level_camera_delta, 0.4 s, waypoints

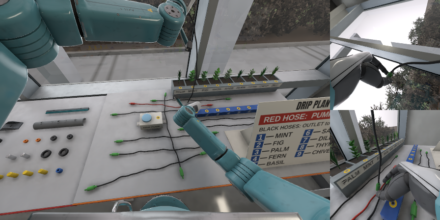R 134 511 463, -20 70 69, 96 0 28, 18, tips 15 23 124, 15 70 125, 6 44 72. L 64 85 564, -6 34 94, -54 78 -32, 2, tips 14 -34 124, 16 -59 125, 7 -44 65. Base. Head 0 50. Camera 553, 0 77 64, 100 0 0

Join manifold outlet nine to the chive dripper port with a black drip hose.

R500507500499501500499t500500500i500500500m500500503 L500499500500500500498t501495499i500505498m500500500 B500500500
